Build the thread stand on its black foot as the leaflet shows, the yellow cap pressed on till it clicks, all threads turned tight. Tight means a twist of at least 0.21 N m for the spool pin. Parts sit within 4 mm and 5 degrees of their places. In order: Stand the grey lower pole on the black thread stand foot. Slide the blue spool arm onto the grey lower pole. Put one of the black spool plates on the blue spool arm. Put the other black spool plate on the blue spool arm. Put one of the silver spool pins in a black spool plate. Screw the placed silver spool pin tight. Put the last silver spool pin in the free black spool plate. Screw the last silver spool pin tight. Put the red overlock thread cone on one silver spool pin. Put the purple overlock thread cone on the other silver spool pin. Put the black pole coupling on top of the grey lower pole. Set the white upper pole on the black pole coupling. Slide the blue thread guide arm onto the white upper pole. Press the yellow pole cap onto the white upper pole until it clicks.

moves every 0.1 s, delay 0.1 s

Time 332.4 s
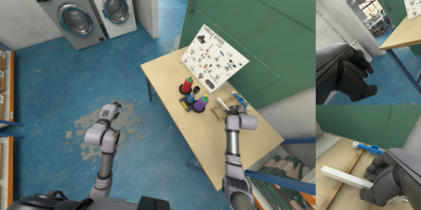C567 R625682316480591537588500547026t516527624i522568625m505568625r489540565l473538559e585650210 L437660307501590543490543410025t515473624i522433625m505433625r489460566l473462559e432655189 E509567

Rt500498500i500500501m500501500r500500501l500500501
Rt500497501i500501501m500501501r500500501l500500501
Rt499498502i500499501m500499502
Ri499494500m500496501
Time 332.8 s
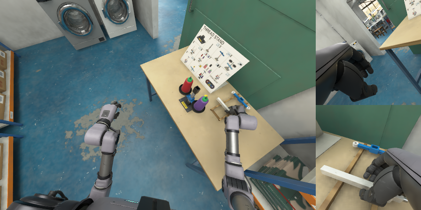C567 R625682316480591537588500547025t515528624i522567626m505567625r489540566l473538560e585650210 L437660307501590543490543410025t515473624i522433625m505433625r489460566l473462559e432655189 E509567

Rt500505500m500495500
Rt500506500i499494500m500494500
Rt500505500i499494500m500494500
Rt500505500i500496500m500494500
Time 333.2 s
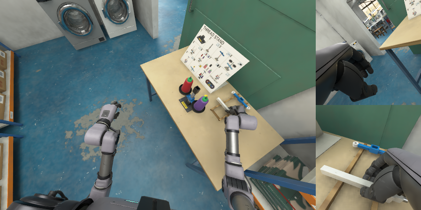C567 R625682316480591537588500547012t515533625i522560626m505561626r489540566l473538560e585650210 L437660307501590543490543410025t515473624i522433625m505433625r489460566l473462559e432655189 E509567

Rt501506498i500496498m500497498
Rt502518493i499491496m500492495r500500497l500500498
Rt503529487i499486494m500487493
Rt504531486i499484494m500486493r500500497l500500497
Rr500500497
